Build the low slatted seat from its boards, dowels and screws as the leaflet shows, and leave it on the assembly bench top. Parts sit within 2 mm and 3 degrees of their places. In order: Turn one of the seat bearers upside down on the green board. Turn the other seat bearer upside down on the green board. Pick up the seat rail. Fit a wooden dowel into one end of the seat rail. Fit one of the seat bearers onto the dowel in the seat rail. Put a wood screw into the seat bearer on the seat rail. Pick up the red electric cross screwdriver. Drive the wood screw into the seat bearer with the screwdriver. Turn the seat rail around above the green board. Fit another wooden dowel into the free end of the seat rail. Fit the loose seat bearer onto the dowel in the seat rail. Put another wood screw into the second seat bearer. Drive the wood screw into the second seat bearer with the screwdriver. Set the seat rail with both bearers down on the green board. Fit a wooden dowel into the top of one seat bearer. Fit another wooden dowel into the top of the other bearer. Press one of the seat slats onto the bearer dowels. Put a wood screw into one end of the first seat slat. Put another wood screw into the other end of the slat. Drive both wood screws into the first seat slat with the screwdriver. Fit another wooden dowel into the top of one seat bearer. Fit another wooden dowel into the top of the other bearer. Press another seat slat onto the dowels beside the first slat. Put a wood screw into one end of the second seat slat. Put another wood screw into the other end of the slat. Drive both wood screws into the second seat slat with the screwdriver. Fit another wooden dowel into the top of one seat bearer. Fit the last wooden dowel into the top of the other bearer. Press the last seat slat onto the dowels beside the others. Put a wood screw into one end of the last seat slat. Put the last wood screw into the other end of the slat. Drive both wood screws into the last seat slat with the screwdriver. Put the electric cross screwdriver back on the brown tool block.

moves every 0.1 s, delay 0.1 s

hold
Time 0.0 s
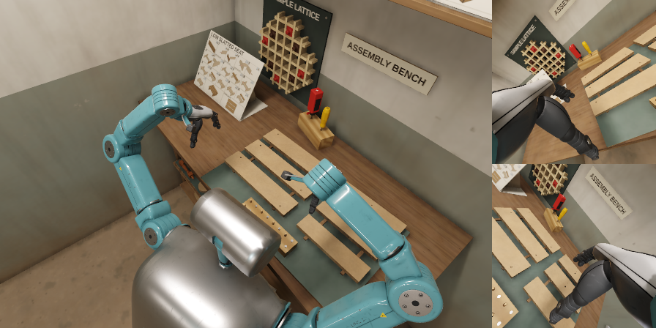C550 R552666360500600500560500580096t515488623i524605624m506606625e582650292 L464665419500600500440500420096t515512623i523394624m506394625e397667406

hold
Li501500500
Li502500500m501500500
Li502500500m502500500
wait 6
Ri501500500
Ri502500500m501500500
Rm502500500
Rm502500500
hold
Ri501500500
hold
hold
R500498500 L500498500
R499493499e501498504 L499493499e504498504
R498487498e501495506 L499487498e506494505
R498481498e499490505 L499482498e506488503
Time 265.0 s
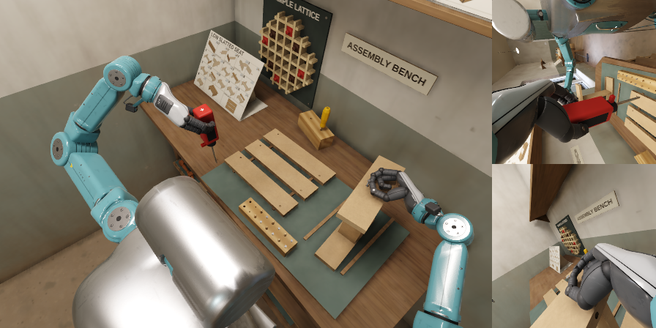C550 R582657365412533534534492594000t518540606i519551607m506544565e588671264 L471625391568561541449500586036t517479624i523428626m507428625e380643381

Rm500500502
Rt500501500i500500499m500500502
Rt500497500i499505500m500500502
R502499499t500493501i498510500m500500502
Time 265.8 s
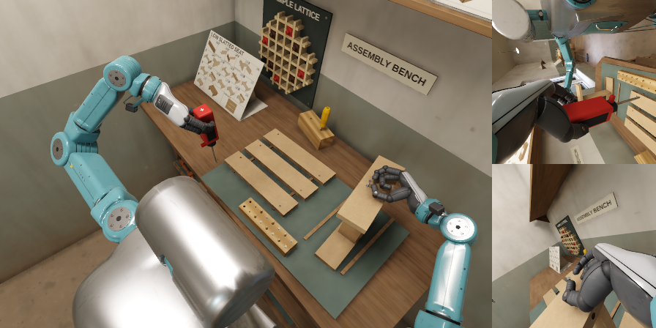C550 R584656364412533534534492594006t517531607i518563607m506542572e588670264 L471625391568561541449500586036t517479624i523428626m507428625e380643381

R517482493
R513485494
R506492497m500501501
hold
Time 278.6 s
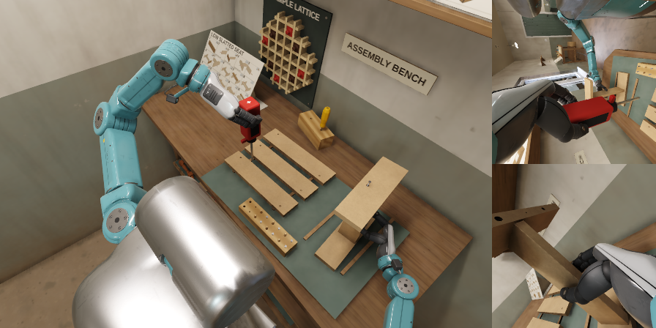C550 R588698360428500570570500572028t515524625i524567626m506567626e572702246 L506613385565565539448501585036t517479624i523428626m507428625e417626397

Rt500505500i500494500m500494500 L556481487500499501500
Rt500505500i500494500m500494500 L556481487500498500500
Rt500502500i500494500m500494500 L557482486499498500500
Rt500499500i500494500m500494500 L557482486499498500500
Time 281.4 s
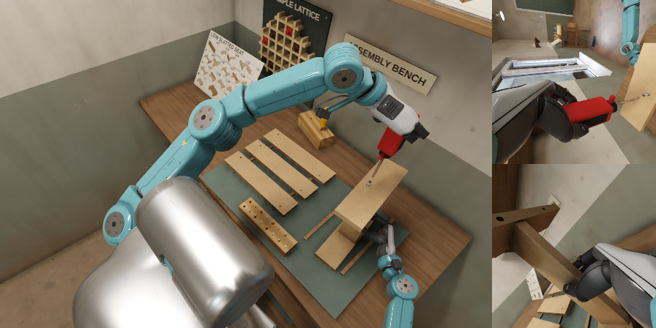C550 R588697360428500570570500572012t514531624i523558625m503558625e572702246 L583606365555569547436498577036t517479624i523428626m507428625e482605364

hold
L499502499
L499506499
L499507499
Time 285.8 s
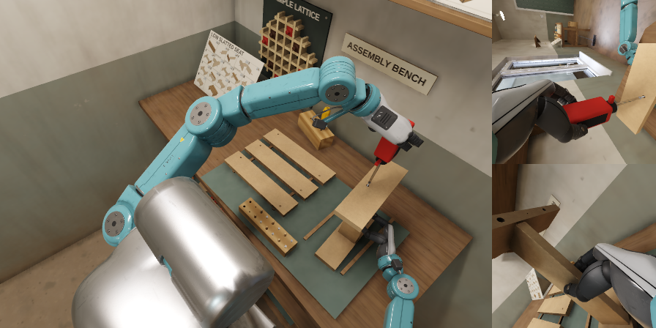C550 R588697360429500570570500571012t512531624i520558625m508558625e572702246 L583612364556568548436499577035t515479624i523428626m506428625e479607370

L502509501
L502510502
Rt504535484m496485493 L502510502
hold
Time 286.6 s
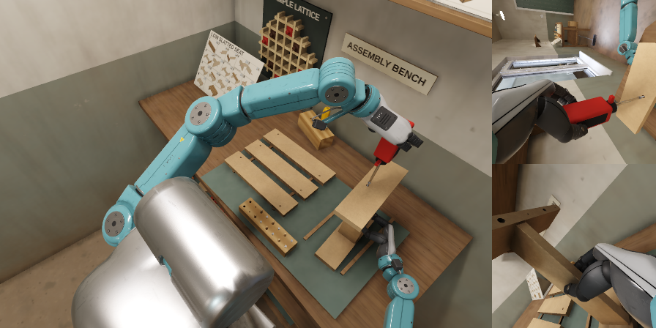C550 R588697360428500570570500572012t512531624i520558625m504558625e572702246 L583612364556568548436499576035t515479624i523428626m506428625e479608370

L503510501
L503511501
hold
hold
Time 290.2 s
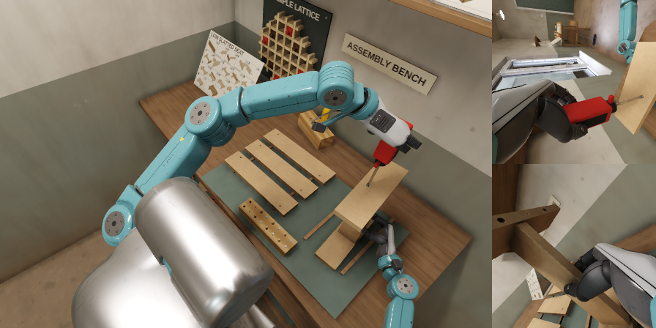C550 R588697360428500570570500572012t512531624i520558625m505558625e572702246 L583614364556568548435499576035t514479624i522428626m506428625e479608371

hold
L503513502
hold
hold
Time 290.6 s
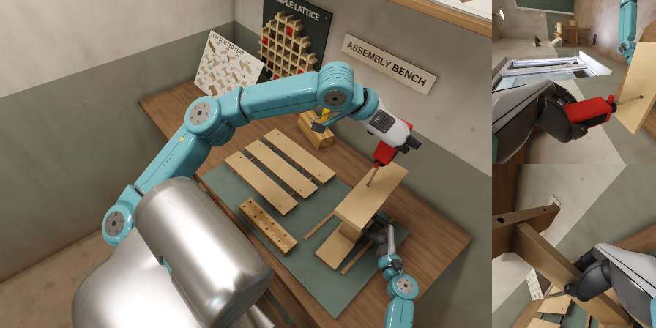C550 R588697360428500570570500572012t512531624i520558625m505558625e572702246 L583614364556568548435500576035t514479624i522428626m506428625e479608371

L503513501
L503514501
hold
hold
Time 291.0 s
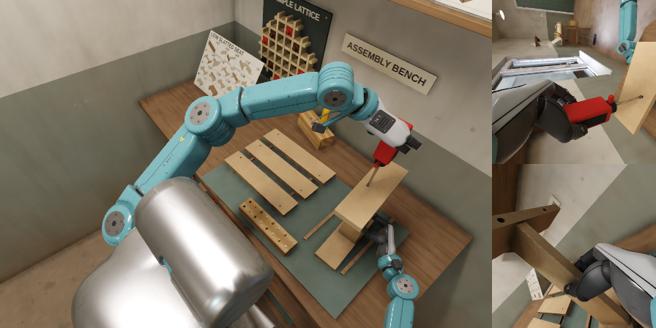C550 R588697360428500570570500572012t512531624i520558625m505558625e572702246 L583614364556568548435500576035t514479624i522428626m506428625e479609371

hold
hold
L502514502
hold
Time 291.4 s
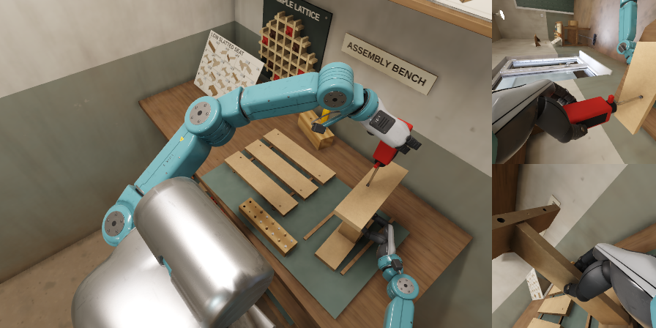C550 R588697360428500570570500572012t512531624i520558625m505558625e572702246 L583614364556568548435500576035t514478624i522428626m506428625e479609371

hold
L503514501
hold
L503514501
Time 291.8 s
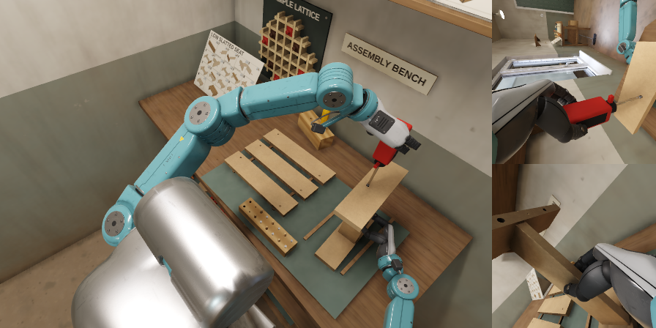C550 R588697360428500570570500572012t512531624i520558625m505558625e572702246 L583614364556568548435500576035t514478624i522428626m506428625e478609372

hold
hold
hold
hold
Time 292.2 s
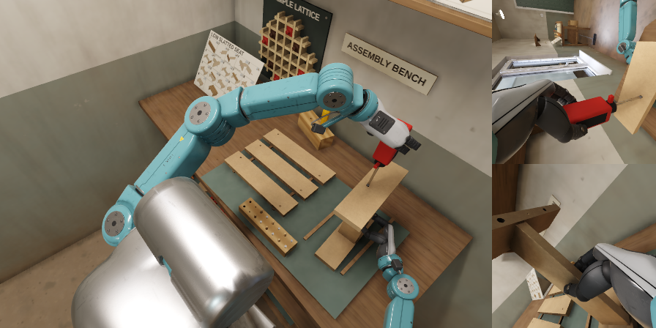C550 R588697360428500570570500572012t512531624i520558625m505558625e572702246 L583615364556568548435500576035t514478624i522428626m506428625e478609372

hold
hold
hold
hold
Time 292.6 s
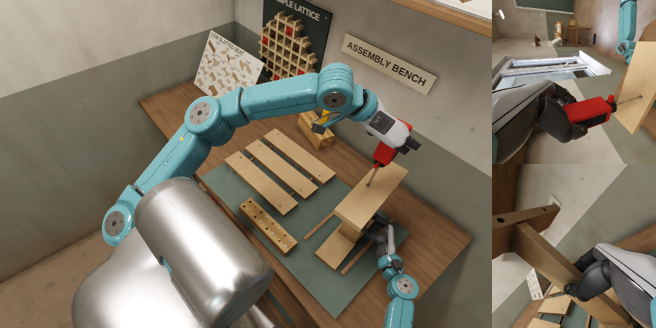C550 R588697360428500570570500572012t512531624i520558625m505558625e572702246 L583615364556568548435500576035t514478624i522428626m506428625e478609372

L503514501
hold
L502514501
hold
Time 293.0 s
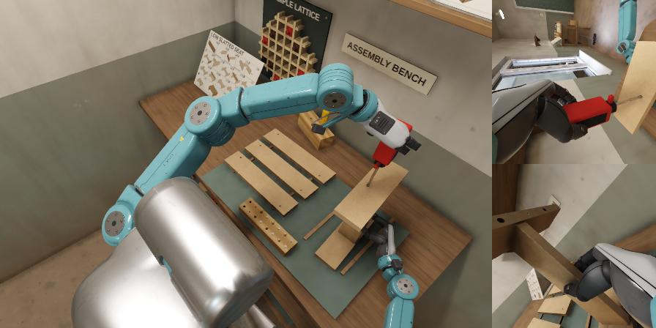C550 R588697360428500570570500572012t512531624i520558625m505558625e572702246 L583615364556568548435500576035t514478624i522428626m506428625e478609372

hold
L503515502
hold
hold
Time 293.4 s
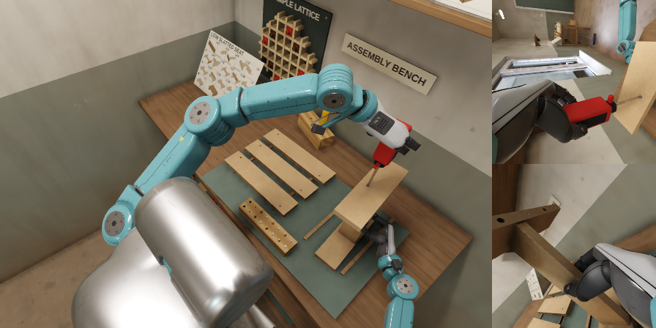C550 R588697360428500570570500572012t512531624i520558625m505558625e572702246 L583615364556568548435500576035t514478624i522428626m505428625e478609372

L503515501
Rt507535484
hold
L503515501
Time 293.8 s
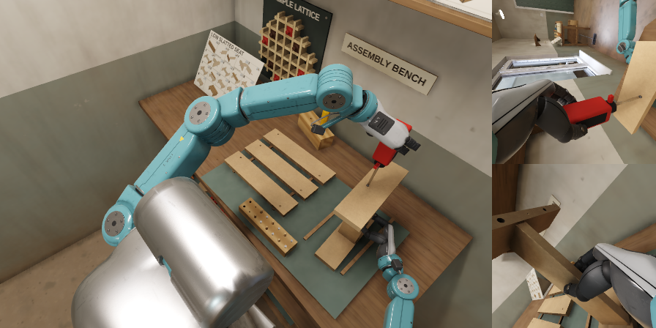C550 R588697360428500570570500572012t513531624i520558625m505558625e572702246 L583615364556567548435500576035t514478624i522428626m505428625e478609372

hold
L503515501e501504502
Le501504502
L502515501
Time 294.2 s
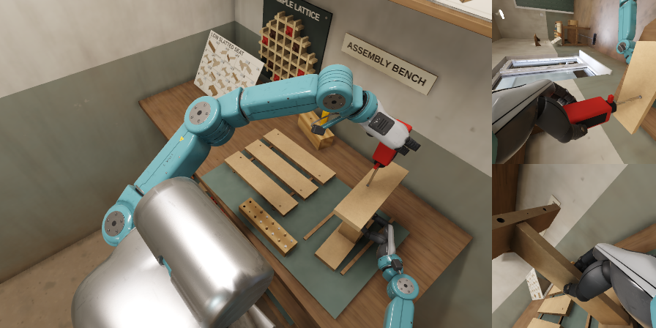C550 R588697360428500570570499572012t513531624i520558625m505558625e572702246 L583615364556567548435500576035t514478624i522428626m505428625e478609372

hold
L503516502
hold
hold
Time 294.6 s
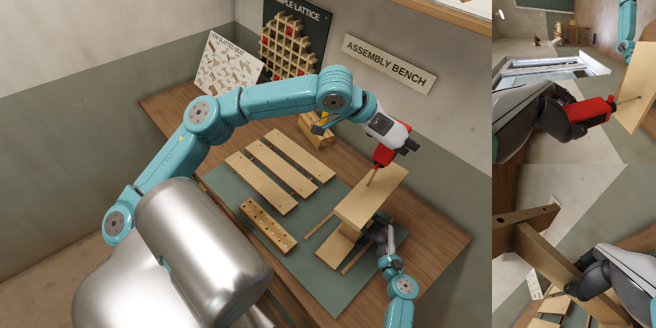C550 R587697360428500570570499572012t513531624i520558625m505558625e572702246 L583615364556567548435500576035t514478624i522428626m505428625e478609372

hold
hold
L503516502
hold
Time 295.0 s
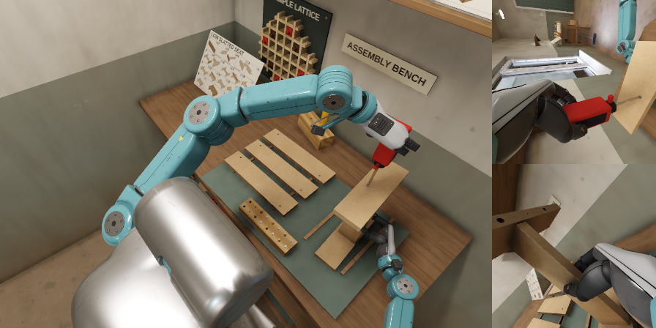C550 R587697360428500570570499572012t513531624i520558625m505558625e572702246 L583616364556567548435500576035t514478624i522428626m505428625e478609372

L503516501
hold
L503516501
hold
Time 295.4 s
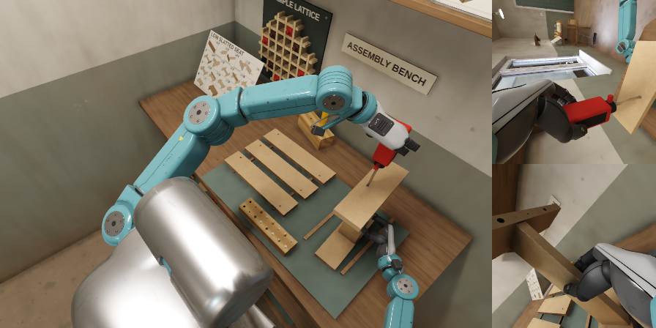C550 R587697360428500570570499571012t513531624i520558625m505558625e572702246 L583616364556567549435500576035t514478624i522427626m505428625e478609372

L503517502
hold
hold
L503517501
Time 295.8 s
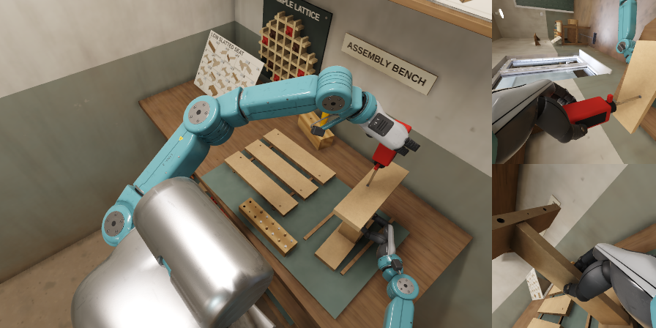C550 R587697360429500570570499571012t513531624i520558625m505558625e572702246 L583616365556567549434500575035t515478623i522427626m505428625e478609372

hold
hold
hold
L503518501
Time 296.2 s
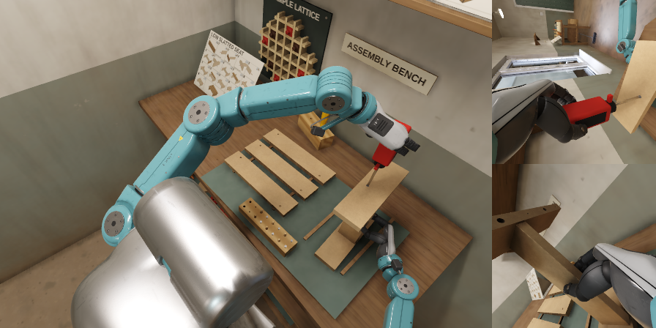C550 R587697360429500570570499571012t513531624i520558625m505558625e572702246 L583616365556567549434500575035t515478623i522427626m505428625e478609372

hold
hold
hold
hold
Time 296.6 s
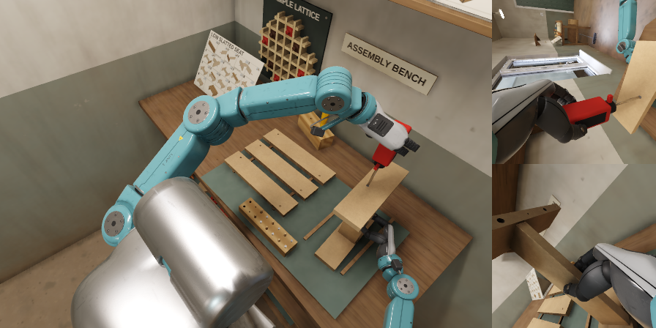C550 R587697360429500570570499571012t513531624i520558625m505558625e572702246 L583616364556567549435500576035t514478623i522427626m505428625e478609372

hold
hold
L503516502
hold
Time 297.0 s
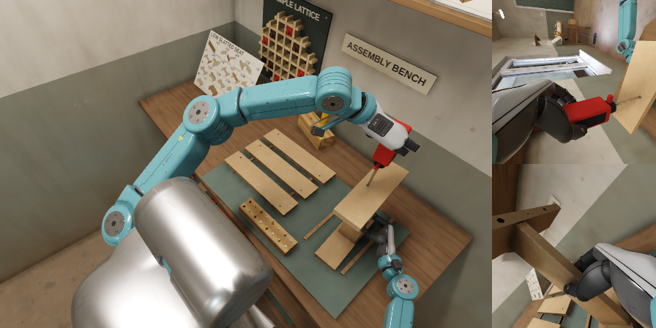C550 R587697360429500570570499571012t513531624i520558625m505558625e572702246 L583616364556567549435500576035t514478623i522427626m505428625e478609372

hold
hold
hold
hold
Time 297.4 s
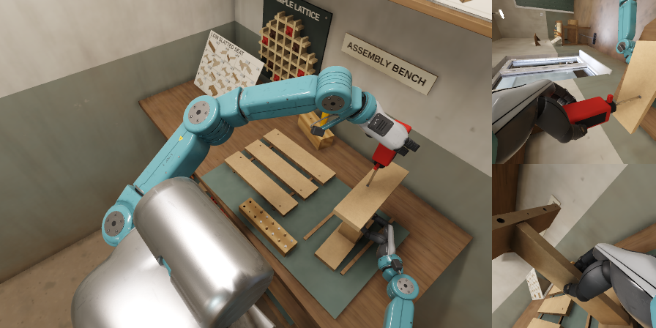C550 R587697360428500570570499572012t513531624i520558625m505558625e572702246 L583616364556567548435500576035t514478623i522427626m505428625e478609372

L503517501
hold
hold
hold
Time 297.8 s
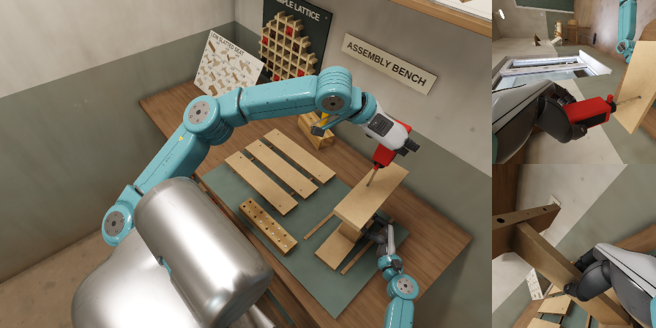C550 R587697360428500570570499572012t513531624i520558625m505558625e572702246 L583616364556567548435500576035t514478623i522427626m505428625e478609372

hold
L503511501
L502506501
L502501500
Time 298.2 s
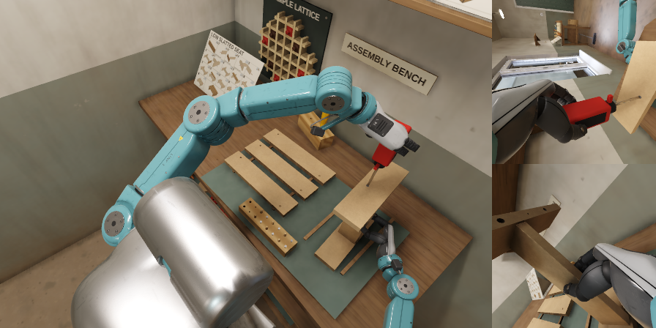C550 R587697360428500570570499572012t513531624i520558625m505558625e572702246 L583616364556568548435499576035t514478623i522427626m505428625e478609372

L501497500
L501492500
L499487501
L487483503
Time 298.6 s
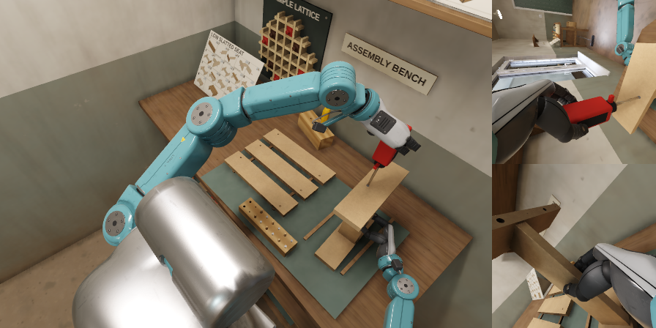C550 R588697360428500570570500572012t513531624i520558625m505558625e572702245 L583614364554569548436498577036t516479624i523427626m506428625e479608370

L474483506500502499500e477490514
L461485510500502499500e463491524
L452488512500503499500e456495529
L445493513501503499500
